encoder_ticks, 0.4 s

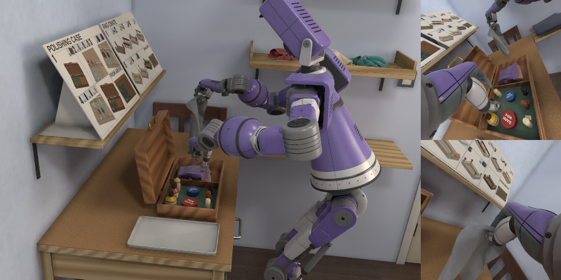R joints 65 33 -47 126 -6 -91 59, 560 -128 271, 55 -9 -83, 82 -14 56, 0, tips 16 42 122, 16 56 124, 7 45 63, -10 43 56. L joints 106 106 -100 129 112 -33 -41, 352 304 192, 15 -15 -98, -69 69 -21, 24, tips 15 -20 125, 15 -74 126, 6 -43 75, -10 -40 66. Torso joints 463. Base. Camera -147 1474 826, 34 -85 -39, -92 -39 5
2785,2420,1511,3478,1976,1012,2714,0,16,42,122,16,56,124,7,45,63,-10,43,56,3257,3257,906,3514,3319,1671,1582,24,15,-20,125,15,-74,126,6,-43,75,-10,-40,66,463,0,0,2048

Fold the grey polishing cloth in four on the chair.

2787,2424,1513,3482,1982,1026,2707,0,17,54,117,18,42,118,7,45,63,-10,42,56,3259,3260,910,3506,3330,1658,1573,25,15,-20,125,15,-74,126,6,-43,75,-10,-41,66,463,0,0,2048
